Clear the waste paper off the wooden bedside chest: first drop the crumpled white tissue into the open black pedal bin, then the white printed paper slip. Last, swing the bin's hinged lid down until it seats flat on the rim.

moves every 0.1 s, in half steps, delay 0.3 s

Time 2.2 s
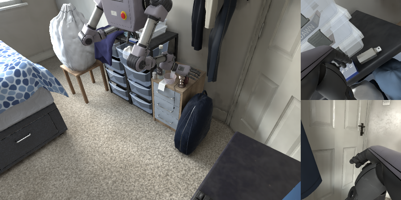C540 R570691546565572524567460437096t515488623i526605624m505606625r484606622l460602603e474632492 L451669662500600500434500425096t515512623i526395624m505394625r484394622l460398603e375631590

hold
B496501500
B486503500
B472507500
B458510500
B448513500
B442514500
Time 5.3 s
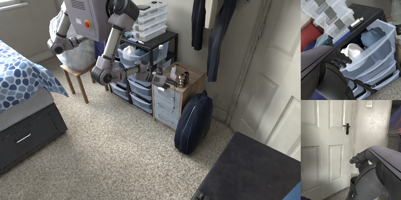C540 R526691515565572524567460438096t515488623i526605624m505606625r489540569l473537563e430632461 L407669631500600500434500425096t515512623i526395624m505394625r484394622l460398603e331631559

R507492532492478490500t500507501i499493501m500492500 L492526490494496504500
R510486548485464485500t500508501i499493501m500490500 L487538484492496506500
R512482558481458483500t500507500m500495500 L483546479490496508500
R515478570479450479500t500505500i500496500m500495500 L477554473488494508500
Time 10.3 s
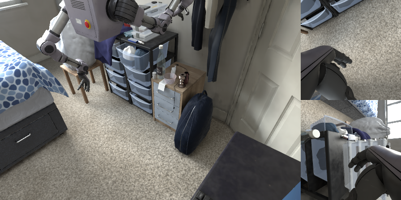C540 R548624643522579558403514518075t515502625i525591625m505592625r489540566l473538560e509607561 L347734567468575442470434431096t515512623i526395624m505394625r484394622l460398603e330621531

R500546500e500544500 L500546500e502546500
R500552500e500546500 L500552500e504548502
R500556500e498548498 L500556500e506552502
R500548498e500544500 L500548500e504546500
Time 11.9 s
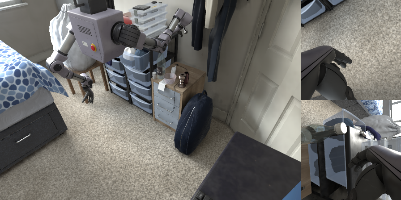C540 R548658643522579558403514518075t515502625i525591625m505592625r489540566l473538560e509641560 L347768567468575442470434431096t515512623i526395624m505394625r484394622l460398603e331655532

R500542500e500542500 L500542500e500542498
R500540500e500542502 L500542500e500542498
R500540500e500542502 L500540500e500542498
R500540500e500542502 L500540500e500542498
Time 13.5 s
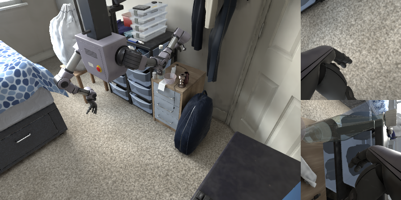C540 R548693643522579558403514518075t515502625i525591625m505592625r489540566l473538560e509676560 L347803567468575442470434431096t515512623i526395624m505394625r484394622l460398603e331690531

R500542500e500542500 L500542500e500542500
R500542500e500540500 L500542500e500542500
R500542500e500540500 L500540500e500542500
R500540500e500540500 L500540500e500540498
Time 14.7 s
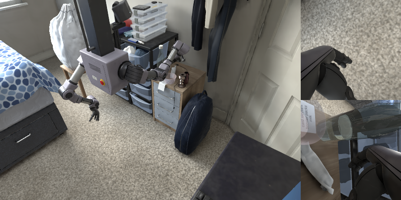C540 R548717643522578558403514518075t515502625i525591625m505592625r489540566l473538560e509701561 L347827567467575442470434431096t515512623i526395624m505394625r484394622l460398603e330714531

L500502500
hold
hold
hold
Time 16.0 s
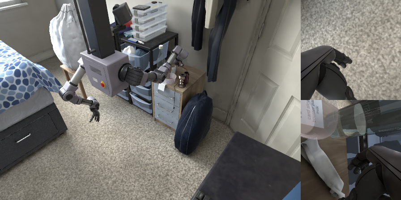C540 R547733647522579557403513519061t515508625i524583625m505583625r489540566l473538560e507703561 L347829567468575442470434431096t515512623i526395624m505394625r484394622l460398603e330715531

R500524502t500504500i500495500m500495500
R500512500t500504500i500495500m500495500
R500506500t499504500i500495500m500495500
R500502500t499505500i500495500m500495500
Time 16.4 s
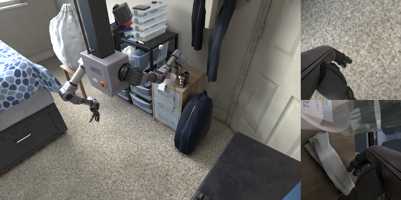C540 R546741648522579557403513520050t515513625i523577625m505577625r489540566l473538560e506704561 L347829567468575442470434431096t515512623i526395624m505394625r484394622l460398603e330715531

R500502500t500505500i500495500m500495500
R500502500t500505500i500495500m500495500
R500504500t500505500i500495500m500495500
Rt500505500i500495500m500495500
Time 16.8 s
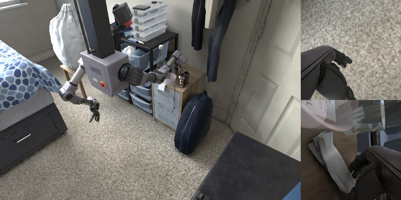C540 R546742648522579557403513520038t515518625i523570625m505570625r489540566l473538560e506704561 L347829567468575442470434431096t515512623i526395624m505394625r484394622l460398603e330715531

Rt500505500i500495500m500495500
R500502500t500506500i499495500m500495500
Rt500506500i499495500m500495500
R500504500t500506500i499494500m500495500
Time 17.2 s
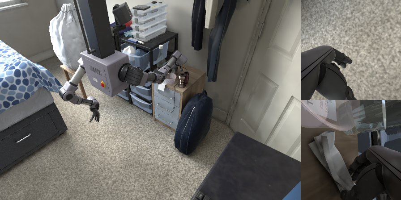C540 R546743648522579557403513520025t515524625i522564625m505564625r489540566l473538560e506704561 L347829567468575442470434431096t515512623i526395624m505394625r484394622l460398603e330715531

Rt500506500i499494500m500495500
Rt500506500i499494500m500495500
R500502500t500506500i499494500m500494500
Rt500506500i499494499m500494500
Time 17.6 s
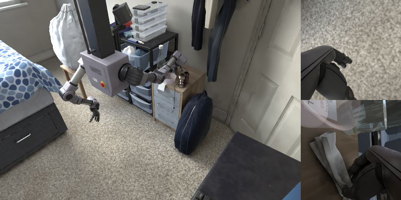C540 R546744648522579557403513520012t515531625i521557626m505558626r489540566l473538560e506704561 L347829567468575442470434431096t515512623i526395624m505394625r484394622l460398603e330715531

R500504500t500506500i499494499m500494500
Rt500507500m500495500
Rt500509499m500496499
Rt501509498i500496499m500496498
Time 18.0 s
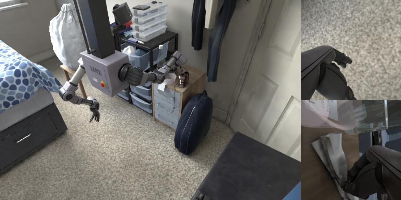C540 R546744648522579557403513520000t515537625i521551626m505551626r489540566l473538560e506704561 L347829567468575442470434431096t515512623i526395624m505394625r484394622l460398603e330715531

Rt502517495i499492497m500492496r500500498l500500498
Rt503523492i499488496m500489494r500500497
Rt503524491i499487495r500500497l500500497
Rr500500497
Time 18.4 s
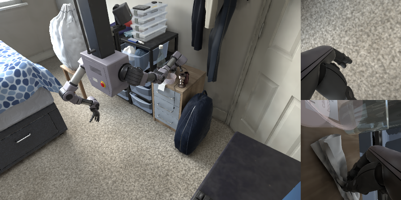C540 R546744648522579557403513520000t514538626i521551626m505549627r489540566l473538560e506704560 L347829567468575442470434431096t515512623i526395624m505394625r484394622l460398603e330715531

R500496500r500500497l500500498
R502484498m500489494r500500497l500500498
R504470498r500500497l500500498
R508452496500502502500r500501497l500501498
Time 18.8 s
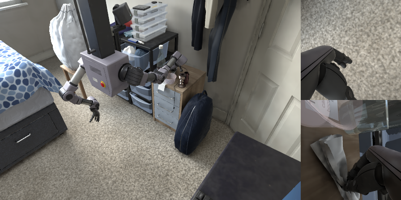C540 R546744648522579557403513520000t514538626i521550625m505549627r489540562l473538556e506704560 L347829567468575442470434431096t515512623i526395624m505394625r484394622l460398603e330715531

R514434492l500501498
R521418483500506498500r500501498l500501498
R527406475500512496500r500501499l500501498
R535398465500520494500r500501499
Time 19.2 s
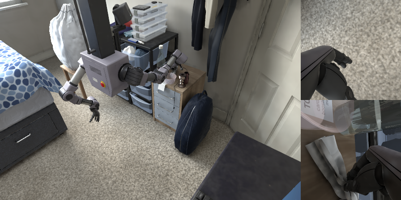C540 R547737647522579557403512521000t514538626i521550625m505549627r488541558l473539554e507703561 L347829567468575442470434431096t515512623i526395624m505394625r484394622l460398603e330715531

R540396455500526492500r500501499l500501499
R544402444500532492500r500501499
R544408436502538492500
R541416426504544492500
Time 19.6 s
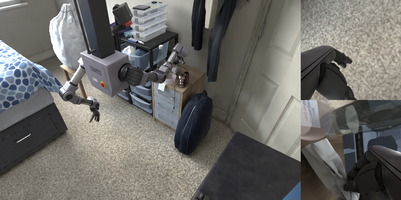C540 R554717641531578554406516531000t514538626i521550625m505549627r488542556l472540551e510703559 L347829567468575442470434431096t515512623i526395624m505394625r484394622l460398603e330715531

R539424415506548492500
R537436405506550494500
R534450397508552494500
R530468391506550494500
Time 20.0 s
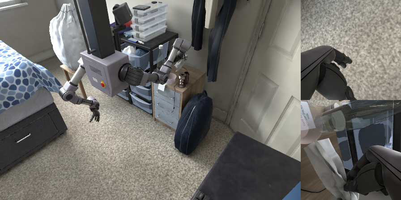C540 R563698627549575544420520556000t514538626i521550625m505549627r488543556l472540551e512705555 L347829567468575442470434431096t515512623i526395624m505394625r484394622l460398603e330715531

R528484387506548494500
R526500383502546492500
R522516383498542492500
R516534383494538492500
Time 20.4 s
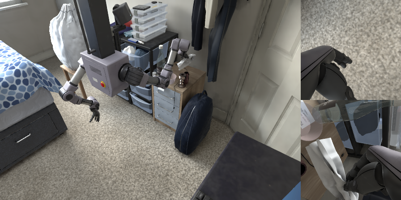C540 R570688605566570527445519581000t514538626i521550625m505549627r488543556l472540551e515712547 L347829567468575442470434431096t515512623i526395624m505394625r484394622l460398603e330715531

R510548386492536494500
R502558394488532496500
R496566400486530499500
R489564414486526501500
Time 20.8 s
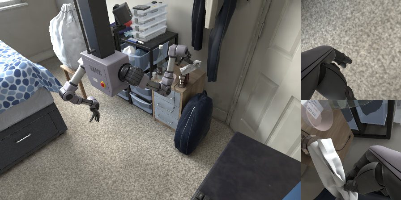C540 R575692580574567507472522593000t514538626i521550625m505549627r488543556l472540551e516723531 L347829567468575442470434431096t515512623i526395624m505394625r484394622l460398603e330715531

R485558430486522503500
R486552442488518504500
R488540458492512504500
R493522476494506502500
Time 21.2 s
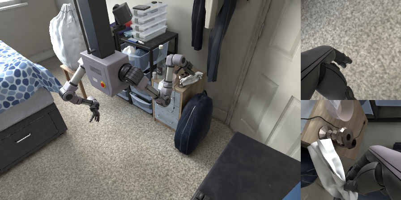C540 R573704560574566486491530595000t514539626i521550625m505549627r488543556l472540551e512732516 L347829567468575442470434431096t515512623i526395624m505394625r484394622l460398603e330715531

R498506492498502500500
hold
hold
hold
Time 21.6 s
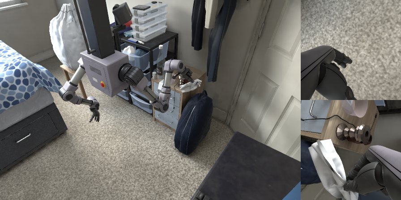C540 R571711552572566477497535594000t514539626i521550625m505549627r488543556l472540551e509735510 L347829567468575442470434431096t515512623i526395624m505394625r484394622l460398603e330715531

hold
hold
hold
hold
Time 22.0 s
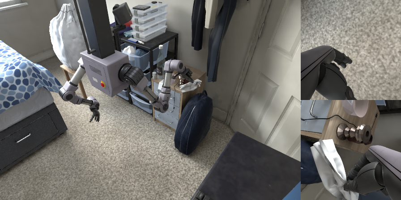C540 R571711552572566477497535594000t514539626i521550625m505549627r488543556l472540551e509735510 L347829567468575442470434431096t515512623i526395624m505394625r484394622l460398603e330715531

hold
hold
hold
hold
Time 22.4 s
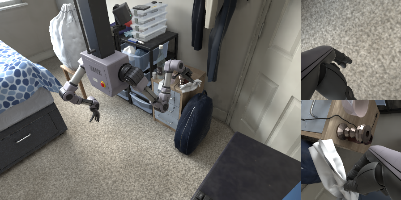C540 R571711552572566477497535594000t514539626i521550625m505549627r488543556l472540551e509735510 L347829567468575442470434431096t515512623i526395624m505394625r484394622l460398603e330715531

hold
hold
B501495499
B503486496
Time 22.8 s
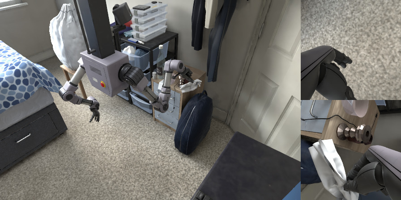C540 R571711552572566477497535594000t514539626i521550625m505549627r488543556l472540551e509734510 L347829567468575442470434431096t515512623i526395624m505394625r484394622l460398603e330715531

B505473492
B507461489
L514502491500500500500 B508450486
B509443484
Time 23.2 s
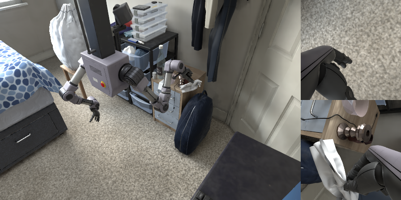C540 R573712550571566477498535594000t514539626i521550625m505549627r488543556l472540551e514735506 L349828567467575443470434431096t515512623i526395624m505394625r484394622l460398603e334715530

R502500498 B510436482
B511433481
B511432481
B510433481
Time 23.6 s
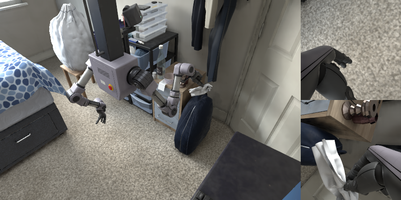C540 R596711529570566473502535594000t514539626i521550625m505549627r488543556l472540551e532735490 L373828556464575444466434433096t515512623i526395624m505394625r484394622l460398603e354715521

B510437483
B509444484
B508452486
B506462489
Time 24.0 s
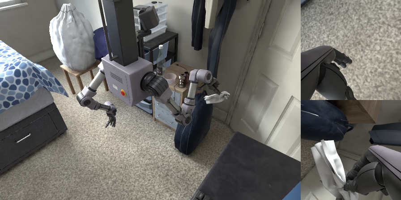C540 R617711507569566470507535593000t514539626i521550625m505549627r488543556l472540551e553734469 L396829544462575446463434435096t515512623i526395624m505394625r484394622l460398603e377715509

B504473493
B502485496
hold
hold
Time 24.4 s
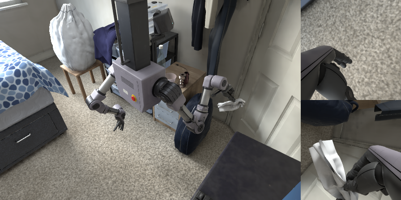C540 R634711488568566468511535593000t514539626i521550625m505549627r488543556l472540551e566734455 L414829534460575447461434436096t515512623i526395624m505394625r484394622l460398603e391715502

hold
hold
hold
hold
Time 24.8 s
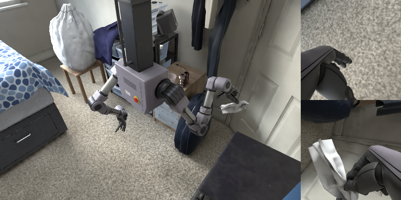C540 R633711488568566467511535593000t514539626i521550625m505549627r488543556l472540551e567735454 L414828534459575448461434436096t515512623i526395624m505394625r484394622l460398603e392715501

hold
hold
hold
hold
